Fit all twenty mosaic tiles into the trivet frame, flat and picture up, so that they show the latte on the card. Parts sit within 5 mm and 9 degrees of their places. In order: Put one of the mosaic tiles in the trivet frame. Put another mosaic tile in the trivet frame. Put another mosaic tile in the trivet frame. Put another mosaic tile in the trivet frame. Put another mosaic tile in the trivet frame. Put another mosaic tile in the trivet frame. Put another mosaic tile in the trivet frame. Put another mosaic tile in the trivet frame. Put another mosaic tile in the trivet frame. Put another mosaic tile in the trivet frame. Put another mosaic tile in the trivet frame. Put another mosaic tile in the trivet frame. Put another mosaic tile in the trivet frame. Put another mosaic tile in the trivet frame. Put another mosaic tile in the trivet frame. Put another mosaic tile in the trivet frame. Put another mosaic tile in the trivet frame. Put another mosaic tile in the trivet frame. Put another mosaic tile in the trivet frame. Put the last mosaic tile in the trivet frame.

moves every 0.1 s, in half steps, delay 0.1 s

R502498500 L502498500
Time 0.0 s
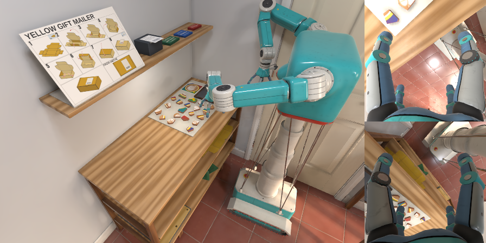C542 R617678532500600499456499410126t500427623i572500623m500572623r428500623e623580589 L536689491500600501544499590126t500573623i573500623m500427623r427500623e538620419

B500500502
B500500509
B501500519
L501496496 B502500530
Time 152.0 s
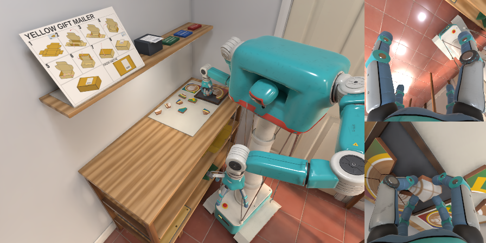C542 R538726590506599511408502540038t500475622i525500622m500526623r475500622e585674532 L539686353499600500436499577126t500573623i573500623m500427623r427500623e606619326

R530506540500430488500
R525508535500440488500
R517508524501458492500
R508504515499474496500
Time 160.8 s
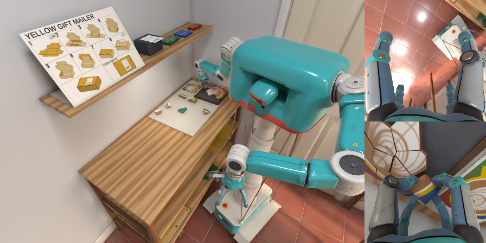C542 R537728619522597505432511572038t500474622i525500622m500525623r475500623e562666555 L539686353499600500436499577126t500573623i573500623m500427623r427500623e606619326

R502506500499500504500
R502508500499500504500i479501491m499477490r523501490
R502508500i479501491m499477490r523501490
R500510500i479501491m499477490r522501490
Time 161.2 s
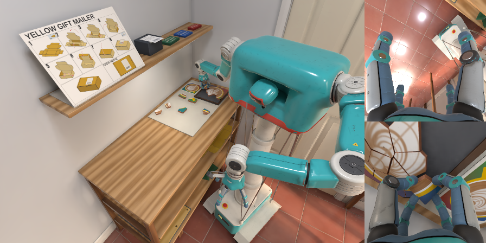C542 R537730619520598504432511572038t500474622i525500622m500525623r475500623e563666555 L539686353499600500436499577126t500573623i573500623m500427623r427500623e606619326

R500510500i479501491m499477490r522501490
R500510500i479501491m499477490r522501490
R500506500i479501491m499477490r522501490
R502502500i479501491m499477490r522501490
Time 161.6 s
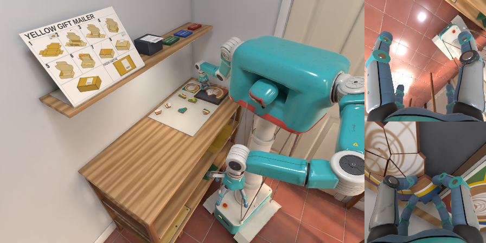C542 R537732619520598504431511572038t500474622i525500623m500525623r475500623e562666555 L539686353499600500436499577126t500573623i573500623m500427623r427500623e606619326

Rt500508497i488501496m499487495r513501495
Rt500501500i499500500m500499500r501500500
R502498502t500499500i501500500m500501500r499500500
Rt500498500i502500500m500502500r498500500
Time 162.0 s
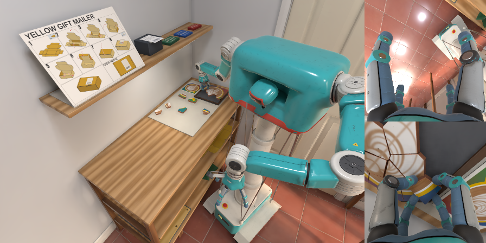C542 R537733619520598504431511572040t500473623i526500623m500527623r473500623e562666555 L539686353499600500436499577126t500573623i573500623m500427623r427500623e606619326

Rt500497500i502500500m500502500r498500500
hold
Rt500499500
R500498500i502500500m500501500r498500500
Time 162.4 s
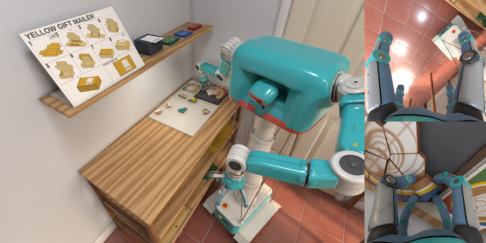C542 R537733619520598504431511572045t500470623i528500623m500529624r471500623e562666555 L539686353499600500436499577126t500573623i573500623m500427623r427500623e606619326

Ri502500500m500502500
Rt500499500i502500500
Rr499500500
Ri501500500
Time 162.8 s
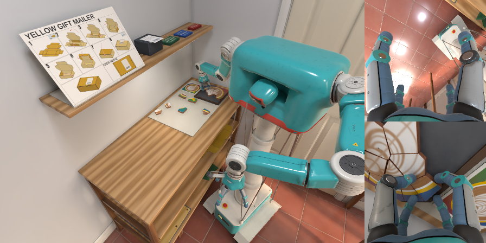C542 R537733619520598504431511572047t500470623i530500623m500531624r470500623e562666555 L539686353499600500436499577126t500573623i573500623m500427623r427500623e606619326

hold
R500494500
R500488500
R498480498
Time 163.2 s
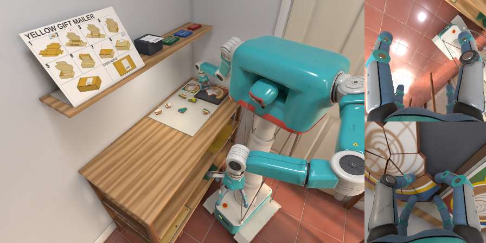C542 R537732619520598504431511572048t500470623i530500623m500531624r469500623e562666555 L539686353499600500436499577126t500573623i573500623m500427623r427500623e606619326

R491474493500502502500
R476472483500504502500t500494501i506500500m500505500r494500500
R455476466500506502500
R433482448503508504500t500496500
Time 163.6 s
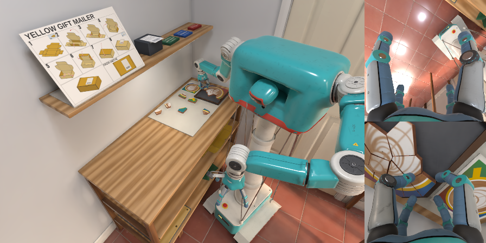C542 R533727617519598504433510573053t500467623i533500623m500533624r467500623e563667554 L539686353499600500436499577126t500573623i573500623m500427623r427500623e606619326

R413492435501512504500i502500500r498500500
R404496430501512506500e446526459
R400498429501512506500e444524457
R401498426501512506500e444520457
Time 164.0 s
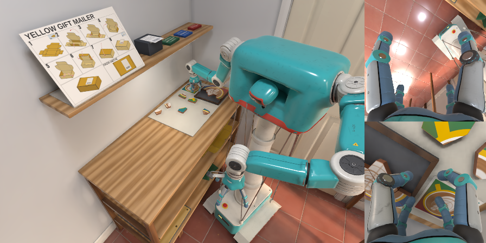C542 R514726603515599504439506579058t500464623i536500623m500536624r464500623e555672547 L539686353499600500436499577126t500573623i573500623m500427623r427500623e606619326

R401498426501514508500
R401498426499514508500
R401498426499512508500
R401498426501512508500
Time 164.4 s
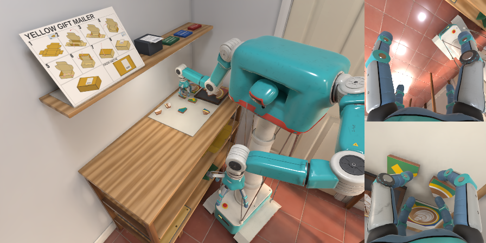C542 R493726587511599503447504584058t500464623i536500623m500536624r464500623e543675538 L539686353499600500436499577126t500573623i573500623m500427623r427500623e606619326

R401498426501512508500
R399496427499512508500
R400496429499512508500
R402502428499514506500
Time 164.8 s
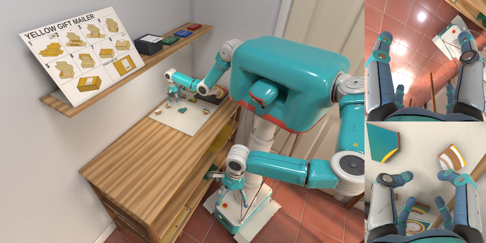C542 R471726570505600502455501589058t500464623i536500623m500536624r464500623e529675529 L539686353499600500436499577126t500573623i573500623m500427623r427500623e606619326

R404508428499514506500
R408514429499512506500
R417522438499510506500
R435522452501508504500
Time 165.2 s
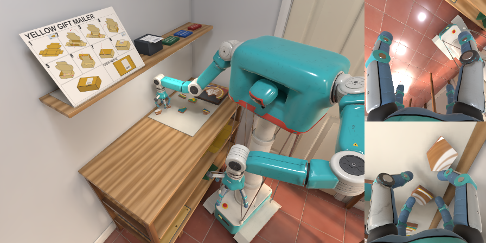C542 R450728555501600501463500593058t500464623i536500623m500536624r464500623e515670521 L539686353499600500436499577126t500573623i573500623m500427623r427500623e606619326

R458518469501506504500
R478512483
hold
hold
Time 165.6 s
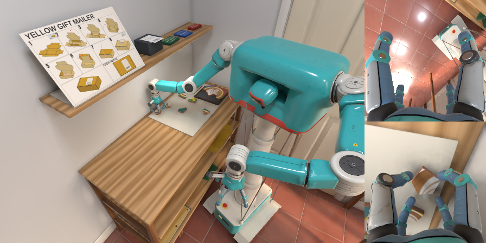C542 R442732549499600501467499594058t500464623i536500623m500536624r464500623e507664519 L539686353499600500436499577126t500573623i573500623m500427623r427500623e606619326

R502498502
hold
hold
hold
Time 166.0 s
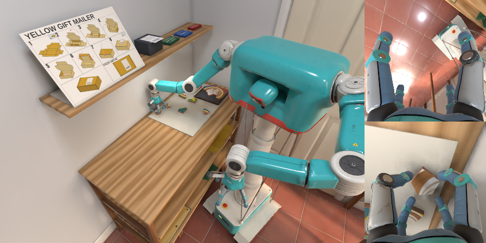C542 R442732549499600501467499594058t500464623i536500623m500536624r464500623e507664519 L539686353499600500436499577126t500573623i573500623m500427623r427500623e606619326

hold
R502498502
hold
hold
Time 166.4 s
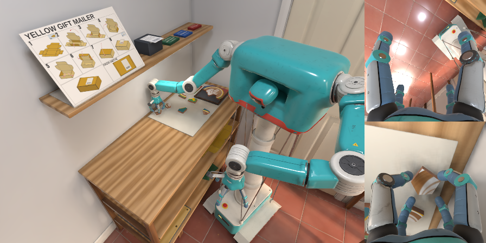C542 R442732549499600501467499594058t500464623i536500623m500536624r464500623e507664519 L539686353499600500436499577126t500573623i573500623m500427623r427500623e606619326

R502506502
R504516501500502500500
R504518501
R502514502t500504500i495500500m500495500r504500500
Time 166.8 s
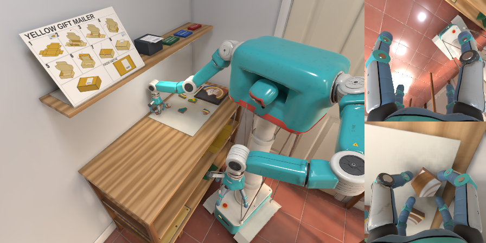C542 R442735549499600501467499595058t500464623i536500623m500536624r464500623e507664519 L539686353499600500436499577126t500573623i573500623m500427623r427500623e606619326

Rt500505500m500494500r505500500
Rt500505500i494500500m500494500r505500500
Rt500505500i494500500m500494500r505500500
Rt500505500i494500500m500494500r505500500
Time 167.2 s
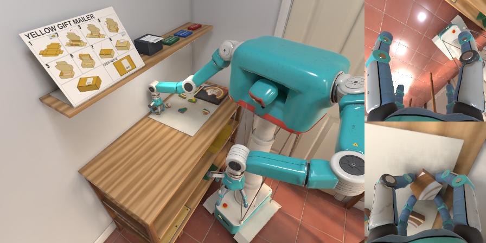C542 R442737549499600501468499595049t500469623i531500624m500531624r468500623e506664520 L539686353499600500436499577126t500573623i573500623m500427623r427500623e606619326

Rt500503499i495500499m500495498r504500499
Rt500509497i486500495m500485495r513500496
Rt500515494i478500490m500477490r521500491
Rt500516493i476500489m500475489r524500490
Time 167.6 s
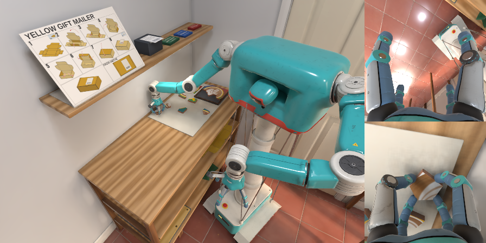C542 R442736549499600501468499595045t500471623i529500623m500529624r470500623e506664520 L539686353499600500436499577126t500573623i573500623m500427623r427500623e606619326

R502488502i477500490
R502474502t500515494
R509462505
R523456507
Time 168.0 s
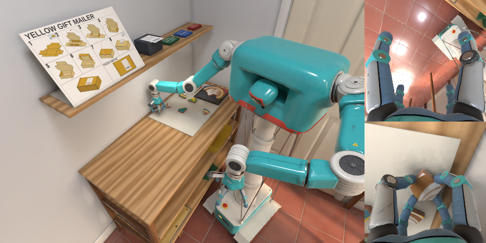C542 R442733549499600501468499595044t500472622i529500623m500529623r470500623e507664519 L539686353499600500436499577126t500573623i573500623m500427623r427500623e606619326

R549460518502502498500
R576470528502506498500
R602482539504506497500
R621492544504506497500
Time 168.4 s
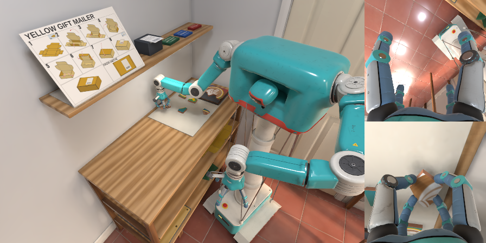C542 R455726554500600502470498595044t500472622i529500623m500529623r470500623e516671518 L539686353499600500436499577126t500573623i573500623m500427623r427500623e606619326

R628498550506506497500e593540498
R628498550505506495500
R627498548505508495500
R627498548505508495500
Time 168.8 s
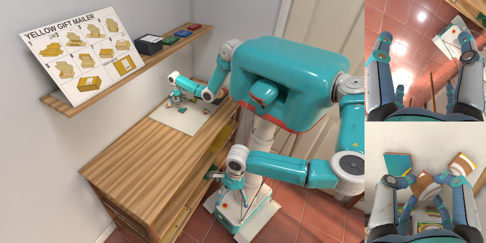C542 R482726564503600506474495596044t500472622i529500623m500529623r470500623e536680518 L539686353499600500436499577126t500573623i573500623m500427623r427500623e606619326

R630498549507506495500
R630498549508506497500
R627498548506508497500
R627500548505508495500
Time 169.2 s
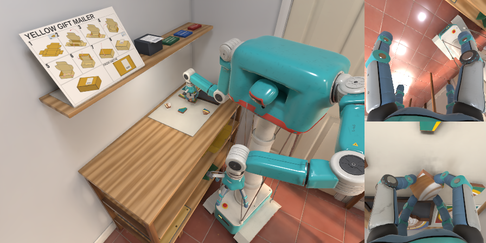C542 R510726575506599511479490597044t500472622i529500623m500529623r470500623e556683518 L539686353499600500436499577126t500573623i573500623m500427623r427500623e606619326

R628502550505506495500
R625504548506506497500
R615504543506506499500
R598506537506506499500
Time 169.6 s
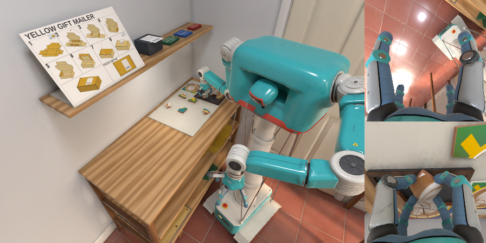C542 R537727585509598515484487598044t500472622i529500623m500529623r470500623e573681519 L539686353499600500436499577126t500573623i573500623m500427623r427500623e606619326

R568508525
R540506515502502498500
R517502508
hold
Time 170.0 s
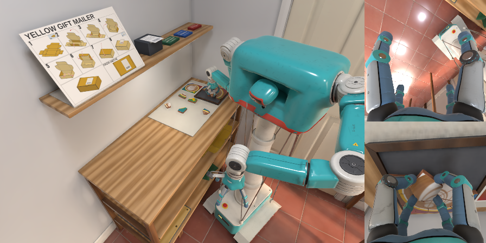C542 R550728590510598517486484598044t500472622i529500623m500529623r470500623e582679519 L539686353499600500436499577126t500573623i573500623m500427623r427500623e606619326

R500498500
hold
hold
hold
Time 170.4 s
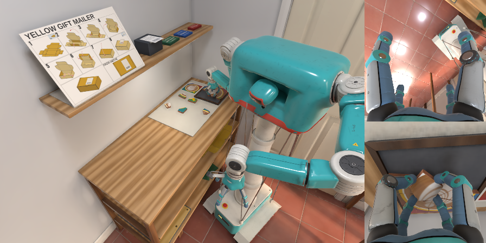C542 R550728590510598517486484598044t500472622i529500623m500529623r470500623e582679519 L539686353499600500436499577126t500573623i573500623m500427623r427500623e606619326

hold
R500498498
Ri478501491m499475489r523501491
Ri478501491m499475489r523501491
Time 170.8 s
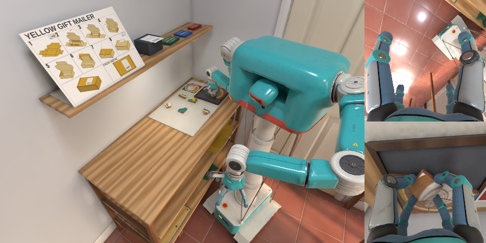C542 R550728590510598517486484598044t500472622i529500623m500529623r470500623e582679519 L539686353499600500436499577126t500573623i573500623m500427623r427500623e606619326

Ri478501491m499475489r523501491
Ri478501491m499475489r523501491
R500498500498498500500i478501491m499475489r523501491
R497498496498496500500i478501491m499475489r523501491
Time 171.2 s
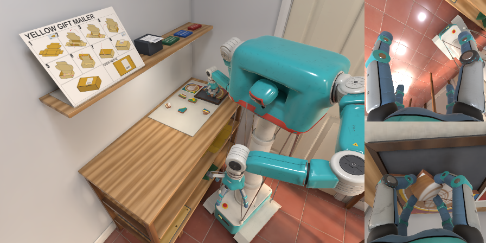C542 R550728590510598517486484598044t500472622i529500623m500529623r470500623e582679519 L539686353499600500436499577126t500573623i573500623m500427623r427500623e606619326

R497500494i478502491m499475489r523502491
R499506496500498500500i478502491m499475489r523502491
R500508500i478502491m499475489r523502491
R500510500i478502491m499475489r523502491
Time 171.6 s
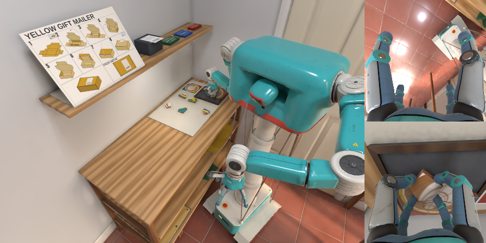C542 R550729589510598517484485598044t500472622i529500623m500529623r470500623e582679518 L539686353499600500436499577126t500573623i573500623m500427623r427500623e606619326

R500510500i478502491m499475489r523502491
R500510500i478502491m499475489r523502491
R500508500i478502491m499475489r523502491
R500506502i478502491m499475489r523502491
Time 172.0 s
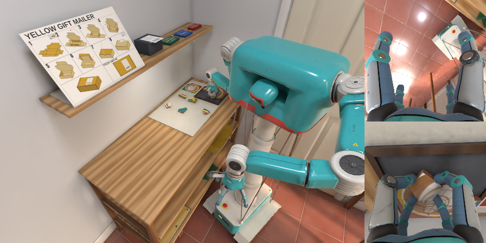C542 R550732589510598517484485598044t500472622i529500623m500529623r470500623e582679518 L539686353499600500436499577126t500573623i573500623m500427623r427500623e606619326

R503504504i478502491m499475489r523502490
R503500506t500509497i486501495m499484494r515501495
Rt500502500i497500500m500497500r503500500
Rt500499500i501500500m500501500r499500500
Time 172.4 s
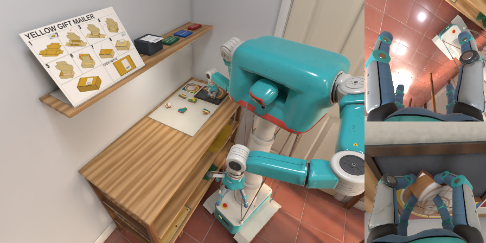C542 R550733590510598517484485598045t500471623i529500623m500529623r470500623e582679518 L539686353499600500436499577126t500573623i573500623m500427623r427500623e606619326

Rt500498500i502500500m500502500r498500500
Rt500497500i503500500m500503500r497500500
Rt500496500i503500500m500504500r496500500
Rt500498500
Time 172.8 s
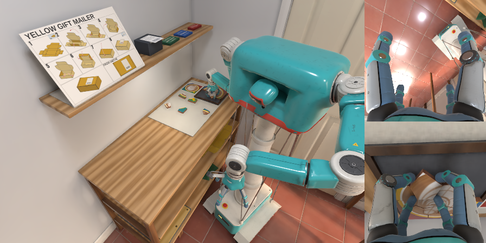C542 R550733590510598517484485598051t500468623i532500623m500532624r467500623e582679519 L539686353499600500436499577126t500573623i573500623m500427623r427500623e606619326

Ri503500500m500504500r498500500
Rt500499500m500502500
hold
hold
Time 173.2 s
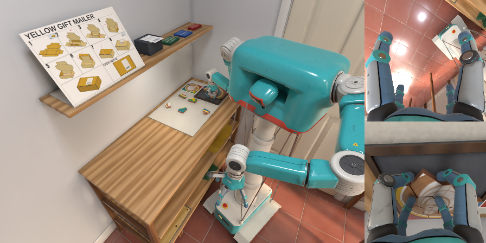C542 R550733590510598517484485598057t500466623i535500623m500536624r465500623e582679519 L539686353499600500436499577126t500573623i573500623m500427623r427500623e606619326

Rt500499500
hold
hold
R502492500
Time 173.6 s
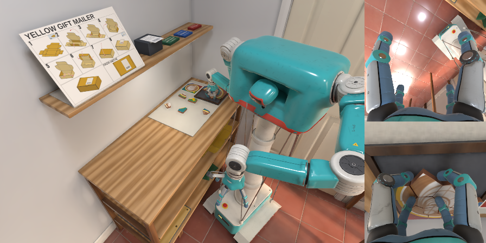C542 R550733590510598517484485598058t500465623i535500623m500536624r465500623e582679519 L539686353499600500436499577126t500573623i573500623m500427623r427500623e606619326

R502482500
R499474494498498500500
R494470487498496500500
R495480491e521492507
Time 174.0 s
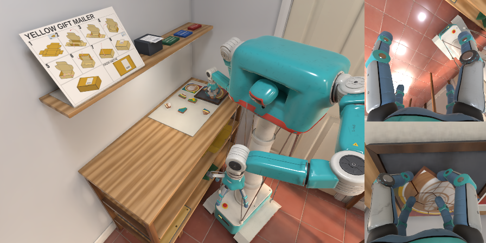C542 R550729589510598516483486597058t500465623i535500623m500536624r465500623e582679519 L539686353499600500436499577126t500573623i573500623m500427623r427500623e606619326

Re538482525
R502498502e547474534
Re545470538
Re543468539
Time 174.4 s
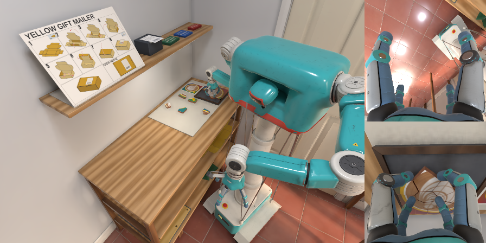C542 R549728588510598516482486597058t500465623i535500623m500536624r465500623e589676523 L539686353499600500436499577126t500573623i573500623m500427623r427500623e606619326

Re540466541
R499496496t500497500i503500500m500502500r497500500e538464539
R490490471494492503500e531472524
R476486441490484503500e522488497
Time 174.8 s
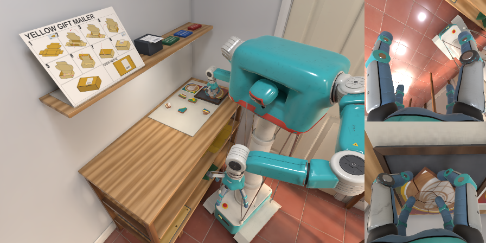C542 R549727587510598516481486597060t500463623i537500623m500537624r464500623e598669531 L539686353499600500436499577126t500573623i573500623m500427623r427500623e606619326

R464488412488476504500
R456494397488472504500
R453504391488470504500e506504481
R456512393488470504500e505500493
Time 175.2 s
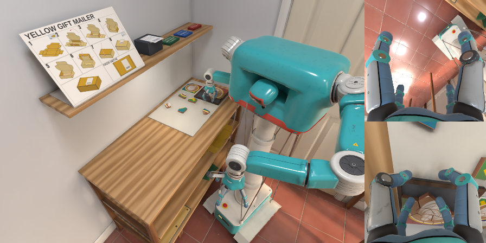C542 R541726567505599509464493593062t500462623i538500623m500537624r462500623e601668528 L539686353499600500436499577126t500573623i573500623m500427623r427500623e606619326

R459520405489472506500e503496506
R465524418491478505500e496502501
R476522443493484505500
R485516464494490503500
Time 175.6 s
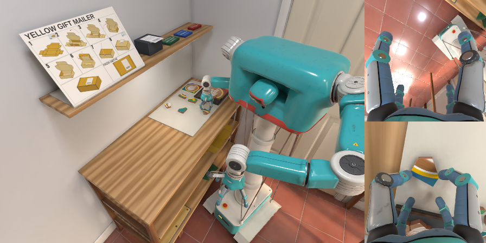C542 R532731548501600503447498585062t500462623i538500623m500537624r462500623e601668527 L539686353499600500436499577126t500573623i573500623m500427623r427500623e606619326

R494508483
hold
hold
hold
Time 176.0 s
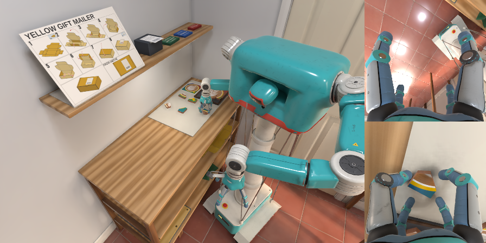C542 R531733544500600501445499583062t500462623i538500623m500537624r462500623e600669526 L539686353499600500436499577126t500573623i573500623m500427623r427500623e606619326

hold
hold
R501498504
hold
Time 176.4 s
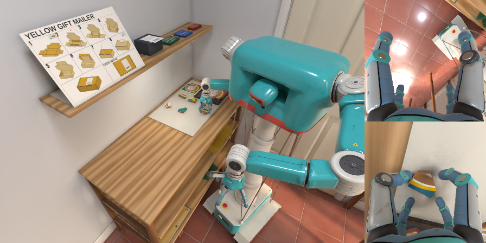C542 R531733544500600501445499583062t500462623i538500623m500537624r462500623e601669526 L539686353499600500436499577126t500573623i573500623m500427623r427500623e606619326

hold
hold
R502506500
R502514500500498502500
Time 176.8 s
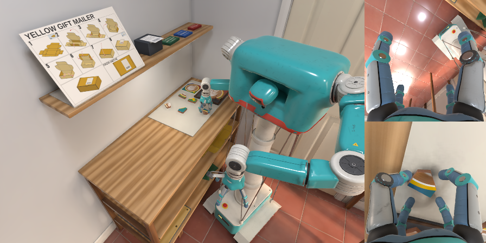C542 R531733545500600501445499583062t500462623i538500623m500537624r462500623e600669526 L539686353499600500436499577126t500573623i573500623m500427623r427500623e606619326

R502516500
R502514502t500504500i495500500m500495499r504500500
R500508500t500505500m500494499r505500500
Rt500505500i495500500r505500500
